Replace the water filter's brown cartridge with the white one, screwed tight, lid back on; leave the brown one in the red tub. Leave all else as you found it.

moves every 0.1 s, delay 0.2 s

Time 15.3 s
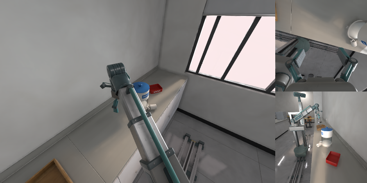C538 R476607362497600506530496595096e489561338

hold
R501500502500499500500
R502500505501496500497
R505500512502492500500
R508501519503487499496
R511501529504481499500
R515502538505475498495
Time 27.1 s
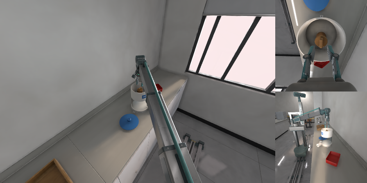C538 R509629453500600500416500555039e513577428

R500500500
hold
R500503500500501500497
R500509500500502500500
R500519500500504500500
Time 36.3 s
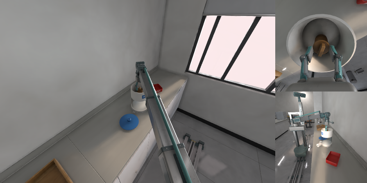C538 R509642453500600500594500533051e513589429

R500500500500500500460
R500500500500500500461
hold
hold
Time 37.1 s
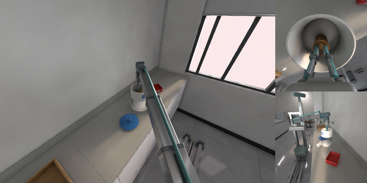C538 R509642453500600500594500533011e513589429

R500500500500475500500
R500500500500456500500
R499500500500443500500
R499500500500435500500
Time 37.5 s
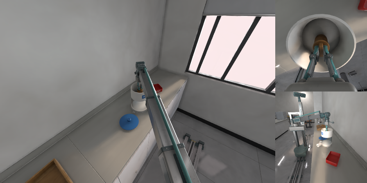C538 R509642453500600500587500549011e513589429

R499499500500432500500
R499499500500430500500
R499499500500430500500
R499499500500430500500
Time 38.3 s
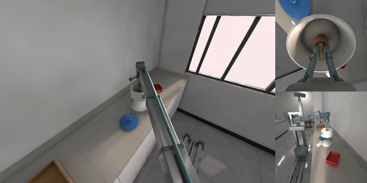C538 R509642453500600500449500586011e513589428

R499499499500430499500
R499499499500430499500
R499499499500429499500
R500499499500429500500
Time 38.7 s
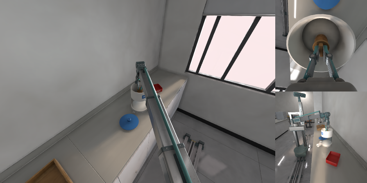C538 R509642453500600500402500520011e513589428

R500499499500430500500
R500499499500430499500
R499499499500430499500
R499499499500430499500
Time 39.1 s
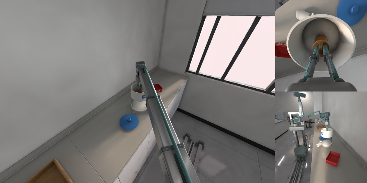C538 R509641453500600500419500441011e513589428

R500499499500430499500
R500499499500430499500
R500499500500430499500
R500499500500430499500
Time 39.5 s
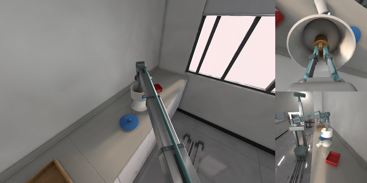C538 R509641453499600500490500401011e513589428

R500499500500430499500
R500499500500430499500
R500499500500431499500
R500500500500439499500
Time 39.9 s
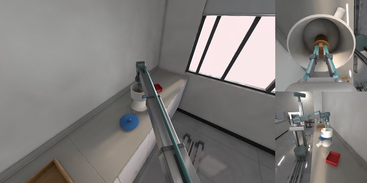C538 R509641453499600500566500425011e513589428

R499500500500450499500
R499500500500464499500
R500500500500476500540
R500500500500487500500
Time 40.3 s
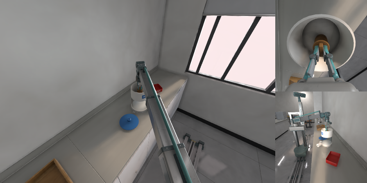C538 R509641453500600500599500485011e513588429

hold
hold
hold
hold
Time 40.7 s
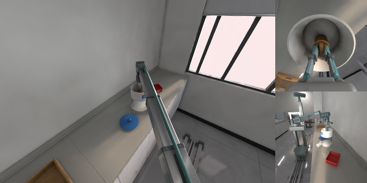C538 R506640450500600500600500501024e510587425

hold
hold
R500500500500502500500
R500500500501511500500
R500500500501524500500
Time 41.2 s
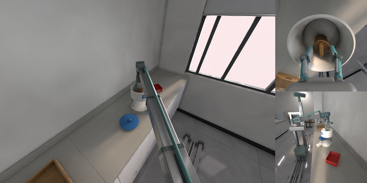C538 R509641453500600500600500501051e513588429

R500500500500542500500
R500500500500557500500
R500500500500565500500
R500500500500569500500
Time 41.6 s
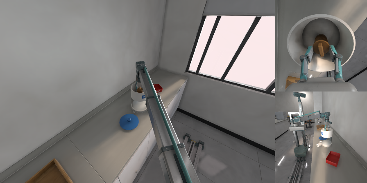C538 R506640450500600500597500476051e510587425

R500500500500570500500
R500500500500570500500
R500500500500570500500
R500500500501570500500
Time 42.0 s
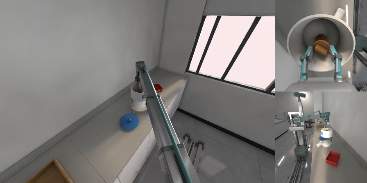C538 R506640450500600500551500414051e510587425

R500500500501570500500
R500500500501570500500
R500500500500570501500
R500500500500570501500
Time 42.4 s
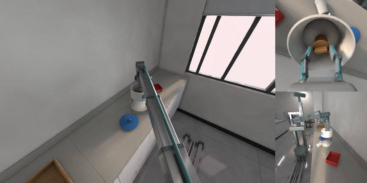C538 R509641453500600500471500404051e513589428

R500500500500570500500
R500500500500570500500
R500500500500570500500
R500500500500570500500
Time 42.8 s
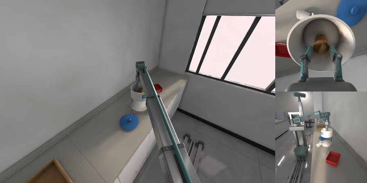C538 R509641453500600500410500457051e513589428

R500500500500570500500
R500500500501570500500
R500500500501570500500
R500500500501569500500
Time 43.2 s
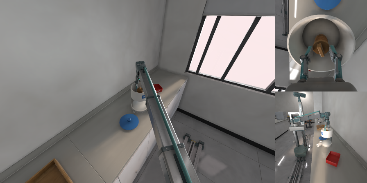C538 R509641453500600500408500538051e513588429

R500500500500569501500
R500500500500570501500
R500500500500570501500
R500500500500570500500
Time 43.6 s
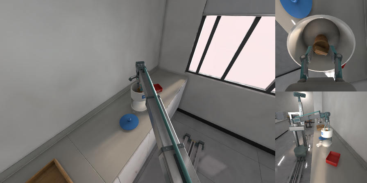C538 R506640450500600500465500594051e510587425

R500500500500570500500
R500500500500569500500
R500500500501560500500
R500500500501550500500
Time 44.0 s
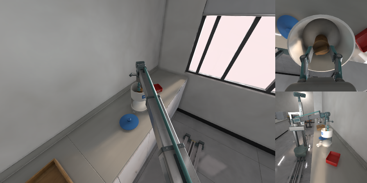C538 R506640450500600500546500589051e510587425

R500499500500536500500
R500499500500524500500
R500500500500513500500
hold
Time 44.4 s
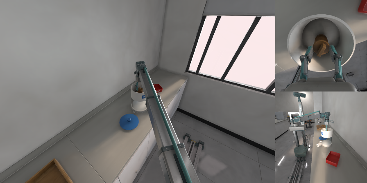C538 R506640450500600500590500544051e510587425

hold
R500500500500500500460
R500500500500500500460
R500500500500500500460
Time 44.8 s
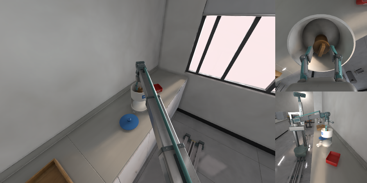C538 R506640450500600500594500534051e510587425

R500500500500500500460
R500500500500500500460
hold
hold
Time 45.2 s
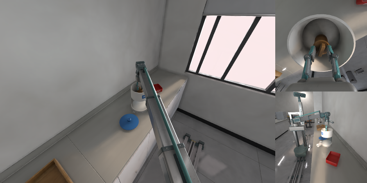C538 R509641453500600500594500533028e513588428

hold
hold
hold
R500500500500488500500
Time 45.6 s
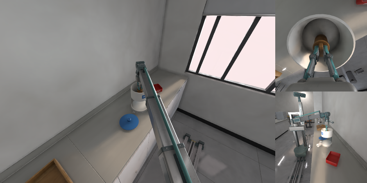C538 R509641453500600500594500533011e513588428

R500500500500475500500
R499500500500457500500
R499500500500443500500
R499499500500435500500
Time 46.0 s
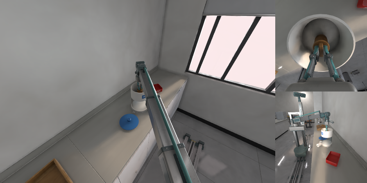C538 R509641453500600500590500544011e513588428

R499499500500431499500
R499499500500430499500
R499499500500430499500
R499499500500430499500
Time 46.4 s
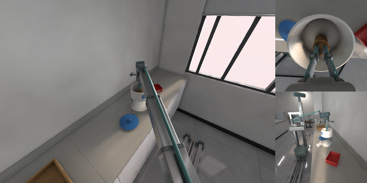C538 R509641453500600500539500592011e513588428

R499499500500430499500
R499499500500430499500
R499499499500430499500
R499499499500430499500
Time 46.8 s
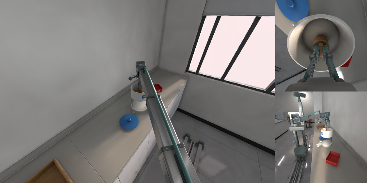C538 R509641453499600500458500591011e513588428

R499499499500430499500
R499499499500430499500
R499499499500430499500
R499499499500430499500
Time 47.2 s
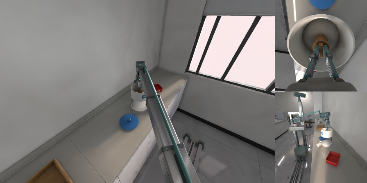C538 R509641453499600500405500530011e513588428

R500499499500429499500
R500499499500429500500
R500499499500430500500
R500499499500430499500
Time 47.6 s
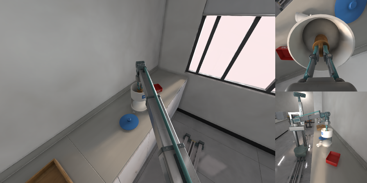C538 R509641453500600500414500450011e513588428

R500499499500430499500
R500499499500430499500
R500499499500430499500
R500499500500430499500
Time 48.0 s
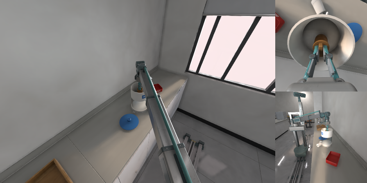C538 R509641453500600500479500402011e513588428

R500499500500430499500
R500499500500430499500
R500499500500431499500
R500500500500439499500
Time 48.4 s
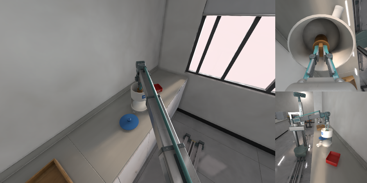C538 R509641453499600500558500419011e513588428

R500500500500450499500
R500500500500464500500
R500500500500476500540
R500500500500487500500
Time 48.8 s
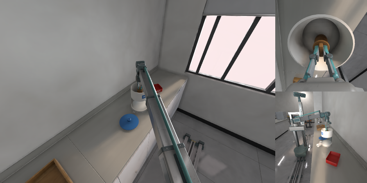C538 R509640453500600500598500479011e513588429

hold
hold
hold
hold
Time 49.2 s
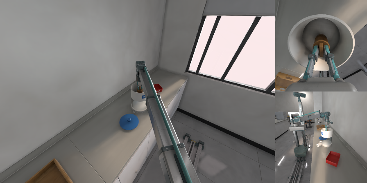C538 R506639450500600500600500501023e510587425

hold
hold
R500500500500502500500
R500500500500511500500
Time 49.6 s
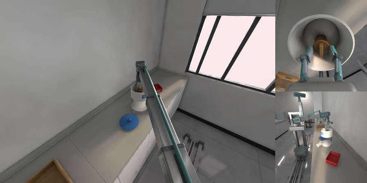C538 R509640453500600500600500501051e513588429

R500500500500523500500
R500500500500539500500
R500500500500552500500
R500500500500560500500
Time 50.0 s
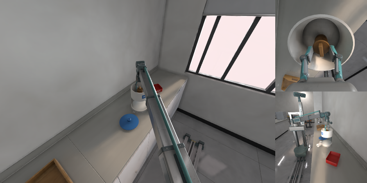C538 R509640453500600500599500484051e513588429

R500500500500563500500
R500500500501564500500
R500500500501565500500
R499500500500565500500
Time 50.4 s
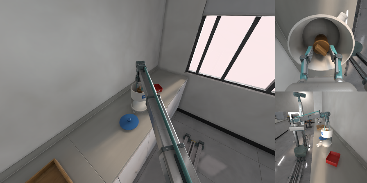C538 R509640453500600500565500424051e513588429

R500500500500565500500
R500500500500564500500
R500500500500564500500
R500500500500565500500
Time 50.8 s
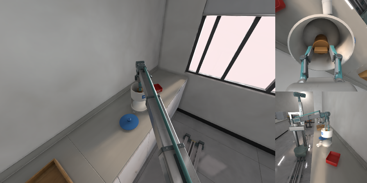C538 R509641453500600500494500400051e513588428

R500500500500563500500
R500500500500556500500
R500500500500546500500
R500500500500533500500
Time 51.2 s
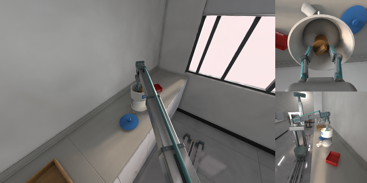C538 R509640453500600500427500431051e513588428

R500500500500522500500
R500500500501512500500
hold
hold
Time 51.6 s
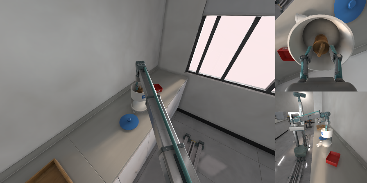C538 R509640453500600500407500464051e513588429

R500500500500500500460
R500500500500500500460
R500500500500500500460
R500500500500500500460
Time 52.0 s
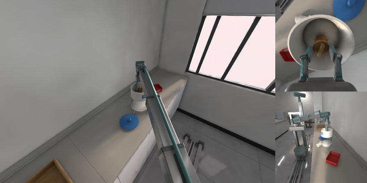C538 R509640453500600500406500466048e513588428

R500500500500500500469
hold
hold
hold
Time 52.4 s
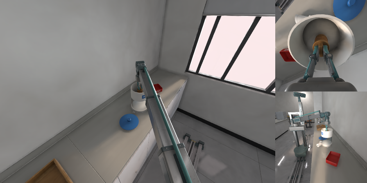C538 R509640453500600500406500467012e513588428

hold
hold
R500500499499489500500
R500500499499476500500
R500499499499459500500
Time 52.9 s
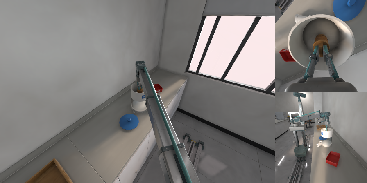C538 R509641453500600500406500466011e513588428

R500499499499446500500
R500499499499437500500
R500499499499434500500
R500499499499433499500
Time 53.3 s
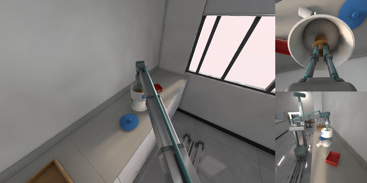C538 R509640453500600500427500432011e513588428

R500499499499433499500
R500499500500433499500
R500499500500433499500
R500499500500433499500
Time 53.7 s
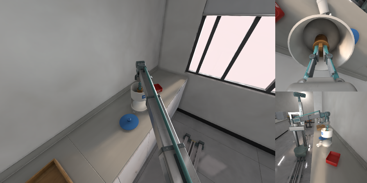C538 R509640453499600500496500400011e513588428

R500499500500435499500
R500499500500442499500
R500499500500452499500
R500499500500466499500
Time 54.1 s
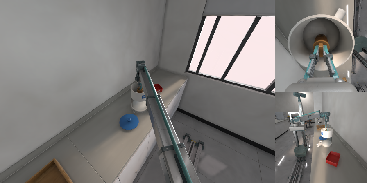C538 R509640453499600500568500427011e513588428

R500499500500477500500
R500498500500488500500
R500497500
hold
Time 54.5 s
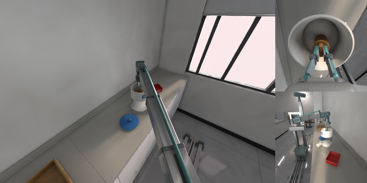C538 R509640453500600500594500466011e513587429

hold
R500499499
hold
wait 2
R500494500
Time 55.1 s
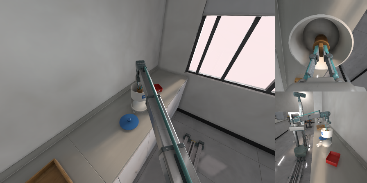C538 R509639453500600500595500470011e513587428

R500487500
R500473500501500500500
R500462501502500501500
R500456501508500502500
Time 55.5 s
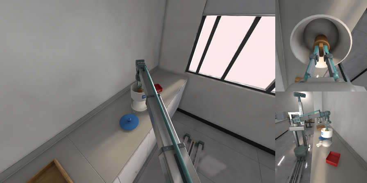C538 R509637453500600500595500470011e513585428

R500457501514500503500
R500463501519500503500
R500468501520500503500
R499473502520500503500
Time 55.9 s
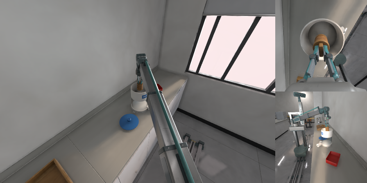C538 R509623453498599510595505470011e514574425

R499477502518500503500
R500483501514500503500
R500488500509500502500
R500493500
